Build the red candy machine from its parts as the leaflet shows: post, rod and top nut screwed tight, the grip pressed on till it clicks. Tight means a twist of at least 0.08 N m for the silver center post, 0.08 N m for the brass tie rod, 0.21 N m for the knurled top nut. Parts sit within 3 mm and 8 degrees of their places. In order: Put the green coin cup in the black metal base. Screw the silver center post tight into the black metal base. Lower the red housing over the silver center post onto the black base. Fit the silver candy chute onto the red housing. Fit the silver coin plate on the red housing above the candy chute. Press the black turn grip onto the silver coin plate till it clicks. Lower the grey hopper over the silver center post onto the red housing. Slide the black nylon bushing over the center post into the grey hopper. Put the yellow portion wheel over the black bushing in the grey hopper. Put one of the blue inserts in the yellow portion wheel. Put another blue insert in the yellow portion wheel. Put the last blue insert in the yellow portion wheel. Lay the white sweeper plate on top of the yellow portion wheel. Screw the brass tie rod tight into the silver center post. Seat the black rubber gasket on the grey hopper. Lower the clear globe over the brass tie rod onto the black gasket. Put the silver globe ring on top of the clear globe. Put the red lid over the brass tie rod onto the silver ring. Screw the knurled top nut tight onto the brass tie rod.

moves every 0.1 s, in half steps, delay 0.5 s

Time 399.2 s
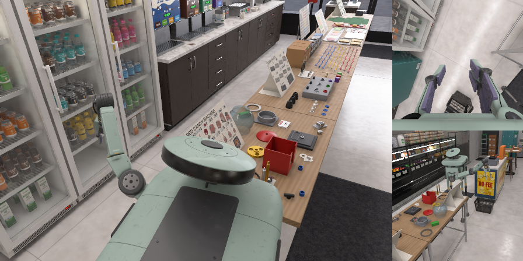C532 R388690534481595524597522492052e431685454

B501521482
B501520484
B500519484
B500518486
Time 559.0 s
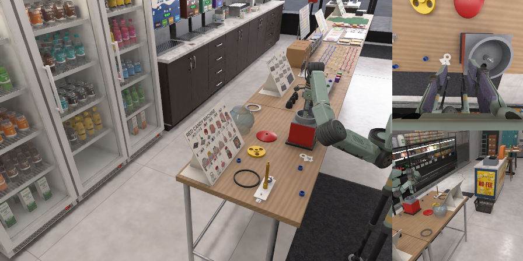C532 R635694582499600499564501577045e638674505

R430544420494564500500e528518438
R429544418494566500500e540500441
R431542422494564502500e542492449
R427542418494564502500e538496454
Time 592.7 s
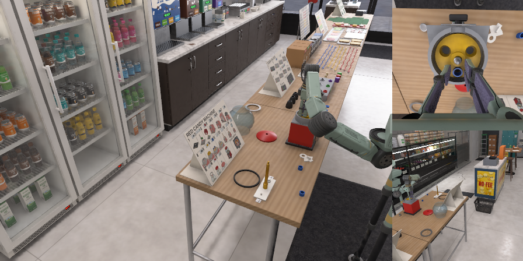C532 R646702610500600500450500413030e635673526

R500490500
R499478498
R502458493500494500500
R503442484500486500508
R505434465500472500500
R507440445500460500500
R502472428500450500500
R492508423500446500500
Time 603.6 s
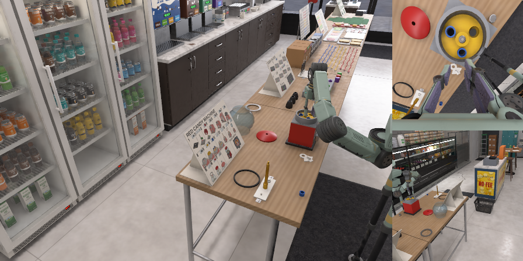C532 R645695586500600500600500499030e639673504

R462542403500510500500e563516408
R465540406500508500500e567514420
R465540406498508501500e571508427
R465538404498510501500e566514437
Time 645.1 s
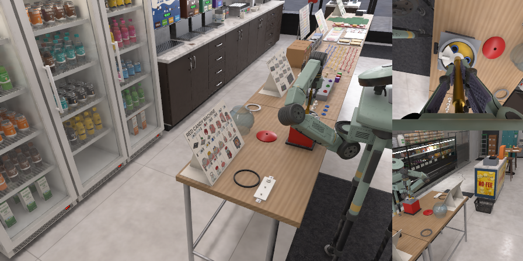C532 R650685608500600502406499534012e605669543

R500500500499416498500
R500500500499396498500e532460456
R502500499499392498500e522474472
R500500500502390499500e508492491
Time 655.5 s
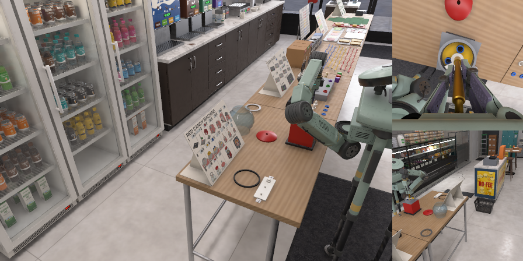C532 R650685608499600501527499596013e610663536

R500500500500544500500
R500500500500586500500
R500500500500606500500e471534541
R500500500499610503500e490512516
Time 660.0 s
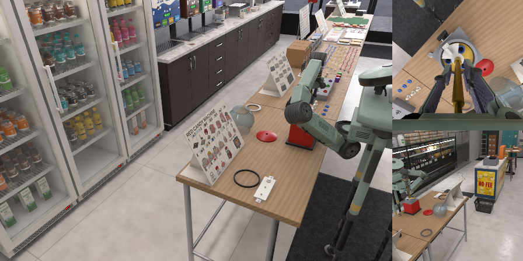C532 R650685608500600502412501452026e610663536

R500500500501396497500e498502501
R500500500501394497500e500500500
R500500500499394498500e500500500
R500500500499394498500e501500502
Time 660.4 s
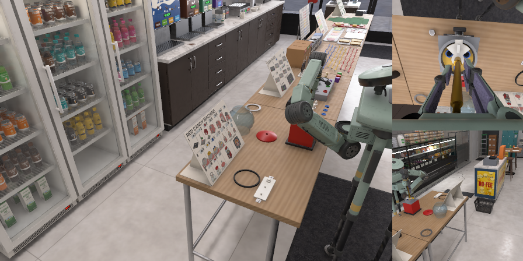C532 R650685608499600502472502404026e610663536

R500500500499394498500e498500501
R500500500502394499500e498500501
R500500500502394499500e500500500
R500500500501396497500e500502500
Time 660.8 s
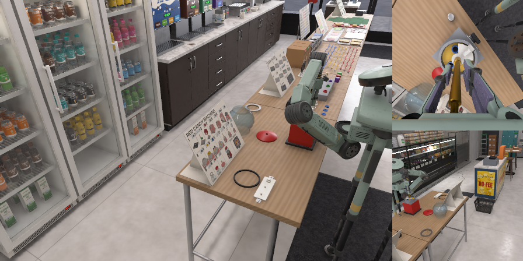C532 R650685608500600502546502411026e610663536

R500500500501394497500e500502500
R500500500499394498500e500500500
R500500500499396498500e501500502
R500500500501396497500e498500501
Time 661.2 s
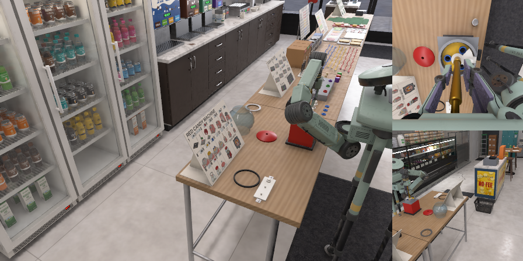C532 R650685608499600502597501478026e610663536

R500500500502394499500e498500501
R500500500500392500500e501500502
R500500500499394498500e501500502
R500500500501394497500e500500500
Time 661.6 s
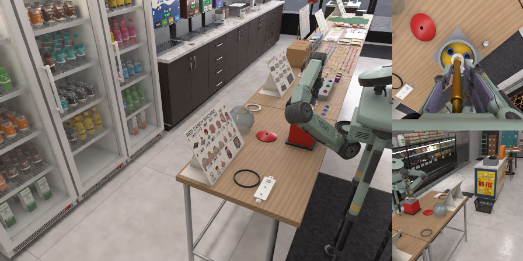C532 R650685608499600501590500543026e610663536

R500500500501394497500e498500501
R500500500499416498500e498502501
R500500500500460500500
R500500500500490500500
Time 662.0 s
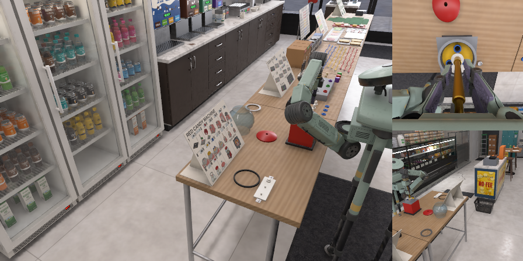C532 R650685608499600501534499594026e610663536

hold
R500500500500500500474
hold
R500500500
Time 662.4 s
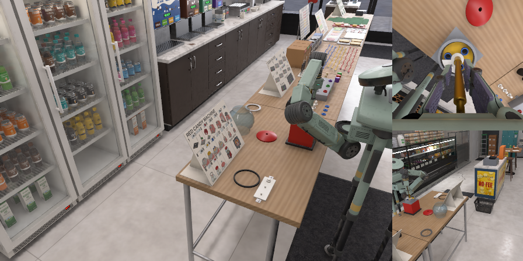C532 R650685608499600501469499595026e610663536

hold
hold
hold
hold
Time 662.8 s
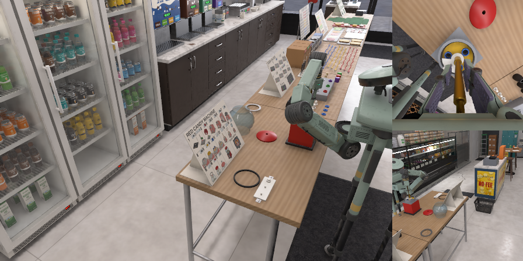C532 R650685608499600501469498595019e610662536

hold
R500500500500524500500
R500500500500566500500e466540545
R500500500499598503500e464542552
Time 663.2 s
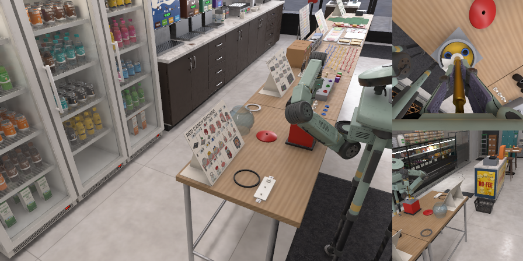C532 R650685608499600502469498595012e610663536

R500500500499608503500e482522529
R500500500501610502500e494506508
R500500500501610502500e500502500
R500500500501612502500e502500499
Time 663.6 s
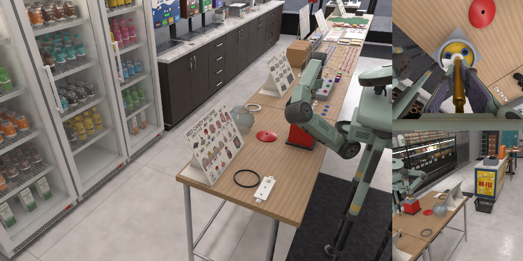C532 R650685608499600502490498599012e607666540

R500500500501610504500e502498499
R502500499501612504500e500498500
R502500499501612502500e500498500
R502500499499610503500e500500500
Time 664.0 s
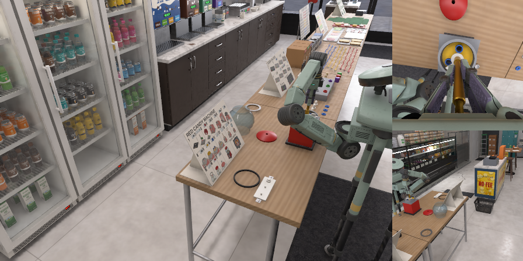C532 R650685608500600501564499577012e604669544

R502500499499608503500e502498499
R502500499499610503500e502498499
R502500499499610503500e500500500
R502500499499610503500e501500502
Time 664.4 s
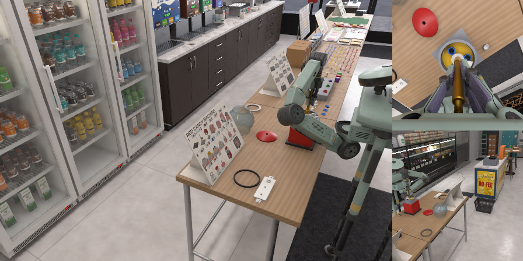C532 R650685608499600502598500517012e604669543

R502500499499608503500e502498499
R504500499499610503500e502498499
R504500499499612503500e502498499
R503500497499610503500e500498500
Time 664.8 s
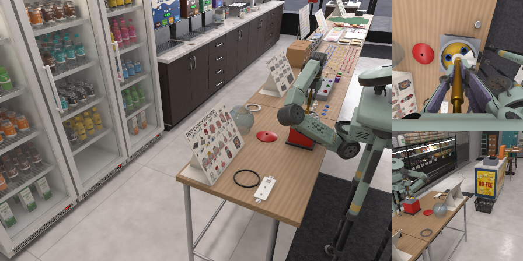C532 R650686608499600502575502434012e604670544

R501500497499612503500e499498498
R501500497498614501500e499500498
R501500497498610501500e501500497
R501500497498610501500e501500497
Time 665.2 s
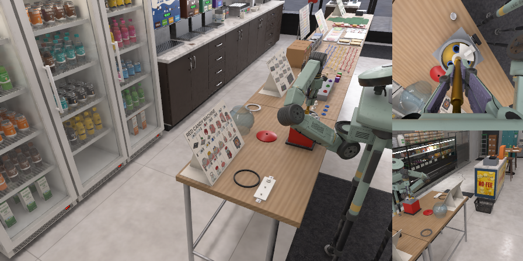C532 R650686608499600502505502400012e604669544

R501500497501612502500e500500500
R501500497501586502500e500500500
R499500498498544501500
hold
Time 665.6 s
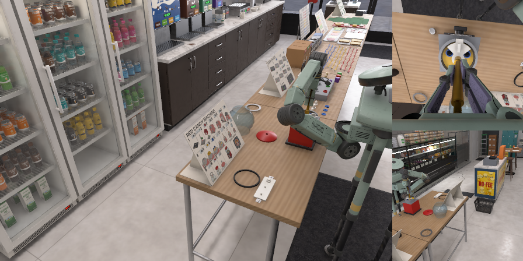C532 R650686608499600501440501420012e604669544

hold
R501500497500500500516
hold
hold
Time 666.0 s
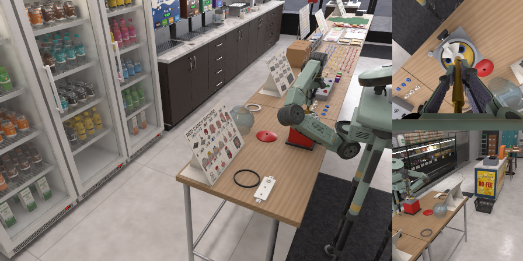C532 R650686608500600502403500477012e604670544

hold
hold
hold
hold
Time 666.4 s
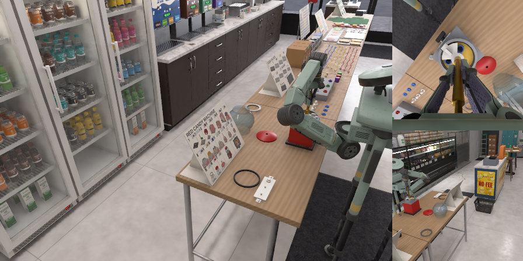C532 R650686608500600502402500478012e604670544

hold
hold
hold
R501500491
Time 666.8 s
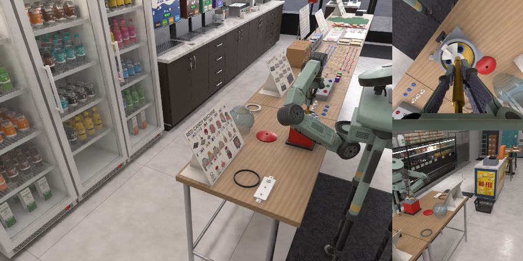C532 R650686608500600502402500478023e604670544

R505500477e503498478
R509500457e504498459
R513500437500500500497e505502444
R508504422e510506425
R496508415e516510407
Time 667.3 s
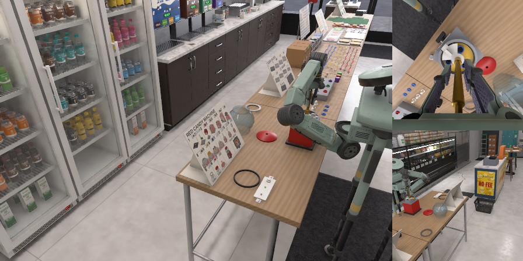C532 R650686606500600501403500478028e604670543

R468516422498498501500e524516387
R439522434497496499500e535524380
R415528445497488499500e542528381
R405530453497478499500e543528398
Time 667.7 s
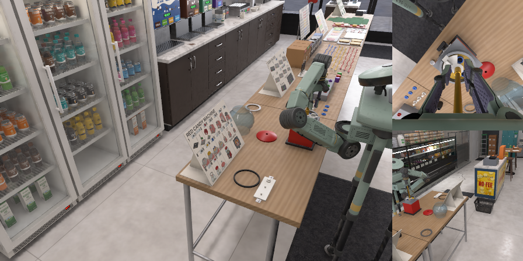C532 R652686595499600502403500478025e605670532

R404532455498470501500e542526415
R402532456498466501500e540524428
R397532455499462503500e535524440
R400532457501462502500e529524453
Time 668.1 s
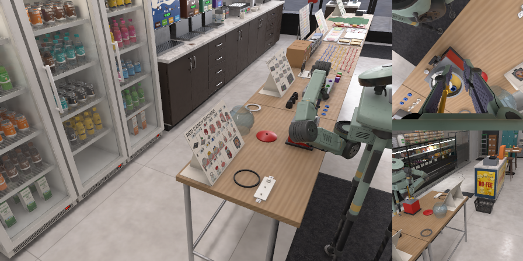C532 R639691579500600502404501471025e612675508

R398532457499462503500e527520460
R400532457498464501500e537498465
R400532459498464501500e533494472
R402534458499462503500e517504482
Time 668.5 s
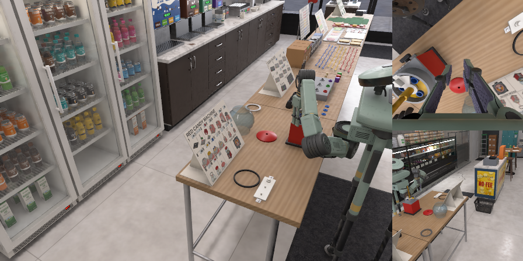C532 R618698570500600501414501449025e620681492

R402540456499462503500e504520486
R404546455499464503500e499522490
R407552454499470503500e497526490
R411556453499476503500e504510492
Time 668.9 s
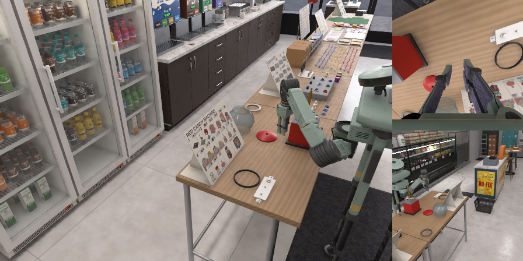C532 R600704562501600501428501431025e626682485

R416558456499486503500e506502494
R421560458499492503500e497512497
R437566468e490530495
R455568479e491534492
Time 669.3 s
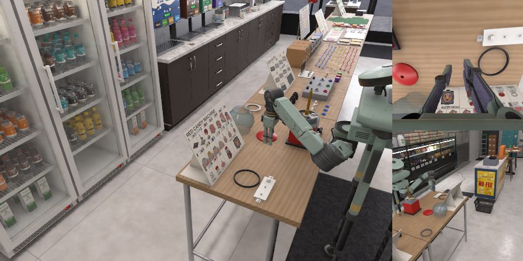C532 R579715551501600500449501414025e626687483

R476554491
R491534499
R498516501
hold
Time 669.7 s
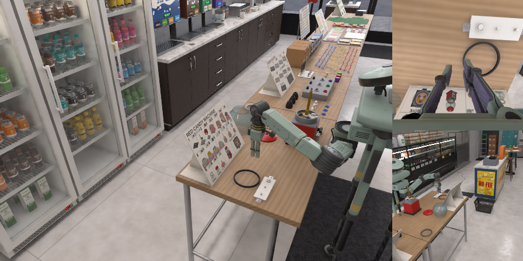C532 R565726543502600500454501411025e626690482

hold
R501500502
hold
hold
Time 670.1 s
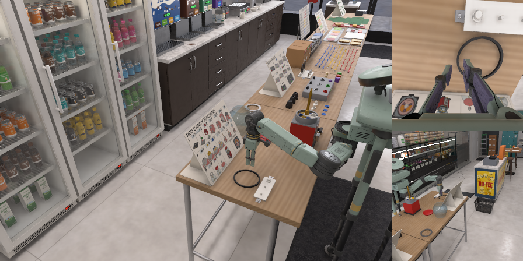C532 R562734542501600500454500411025e625694481

hold
R500508500
R500518500
R501534497
R502544499501502502500
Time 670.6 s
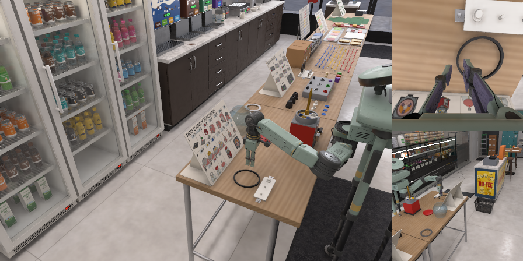C532 R562734542500600500454500411025e625694481

R500546500
R500540500
R500526500
R500514500
hold
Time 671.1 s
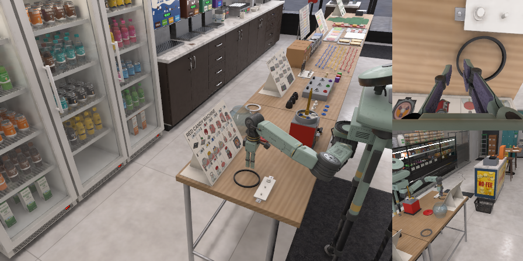C532 R563741542500600500453500412025e625698479

hold
R500500500500500500475
hold
hold
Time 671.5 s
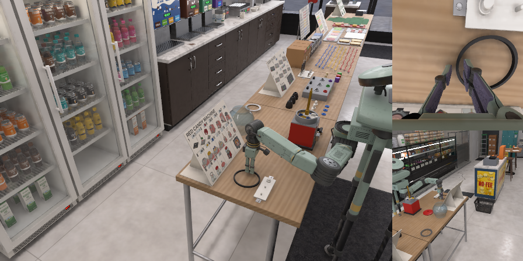C532 R563747542500600500453500412025e625701478

hold
hold
hold
hold
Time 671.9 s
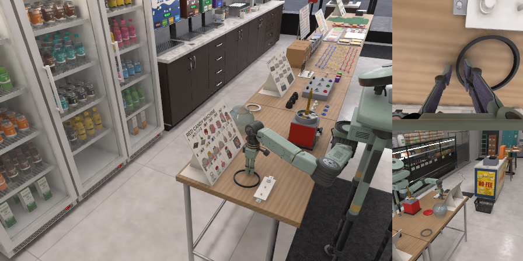C532 R563747542500600500453500412018e625701478

hold
hold
hold
R500490500
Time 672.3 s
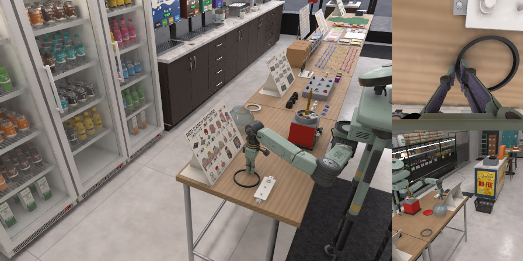C532 R563747542500600500453500412009e625701478

R503480501500496500500
R511458507502488499500
R522440516504476499500
R536426526508460498500
R550418537510446497500
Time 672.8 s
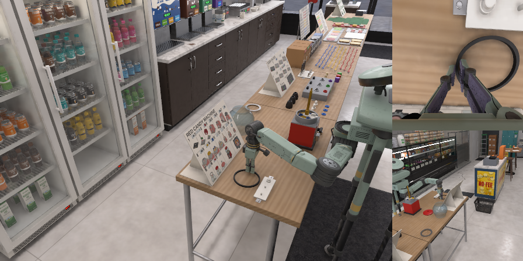C532 R562747542500600500453500412009e625701478

R557414540509438495500
R558410544510434493500e528432510
R559410546510434493500e522448510
R558412544510436493500e509470510
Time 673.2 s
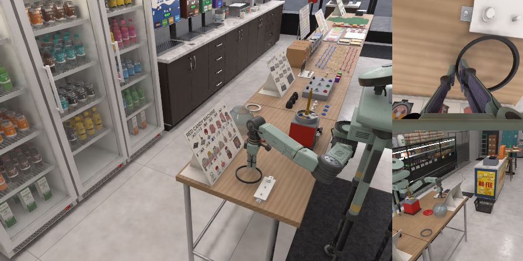C532 R566737544500600502464502407009e627695479

R558412544511436490500e495486510
R558410544511436488500e483494514
R558412542510436486500e475498521
R558414542510436486500e473496526
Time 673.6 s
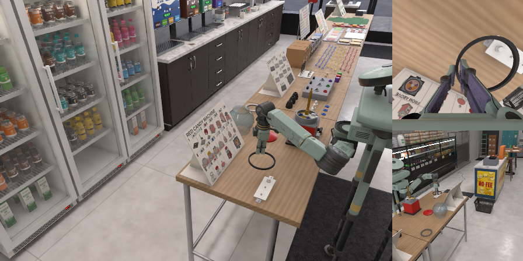C532 R579716554500600510515510402009e632682480

R558412544510436484500e470490531
R558412544509436482500e471484535
R564414540511436482500e476480535
R570422534511436482500e485480530
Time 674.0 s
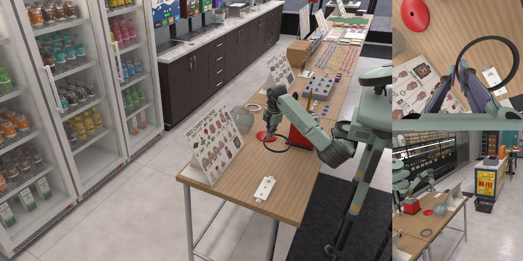C532 R591698563501599517558514420009e630680483

R583434522508438480500e492486520
R592446512508438479500e495490512
R597454508510438478500e498492507
R592462512510444478500e495492512
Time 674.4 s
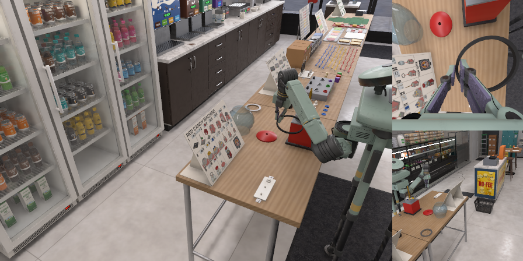C532 R602682571502597524586511451009e625677490

R572474534506458481500e481488531
R551484559504470486500e470482552
R528494581502484493500e474472557
R514504588501494497500e474474563
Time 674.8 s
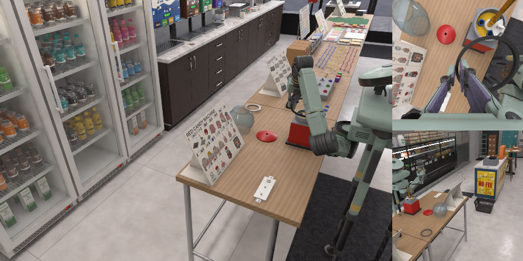C532 R622667575501595532600498500009e624674493

R508514584497500499500e475476560
R505528574494500500500e486478553
R503554549484500501500
R502580527474500504500
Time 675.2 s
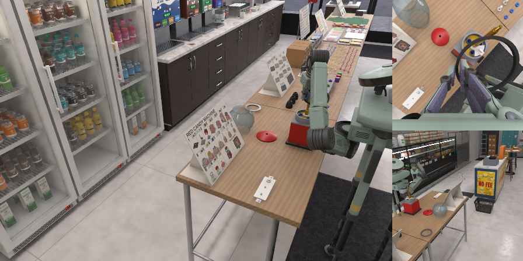C532 R633663584502594535597489522009e620669501

R500596515468500504500e479500538
R499600509465500503500e467512546
R499592504471500501500e474512538
R499578503478500503500e476518531
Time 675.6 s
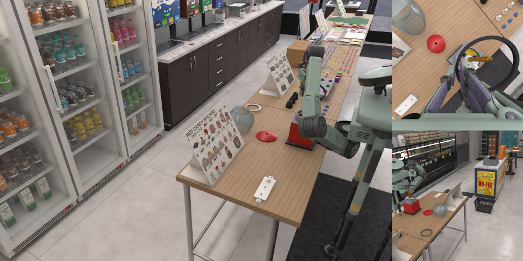C532 R635668601503595531596489524009e617664513

R500550500488500502500e474524523
R500528500e476524516
R500510500e487514506
hold
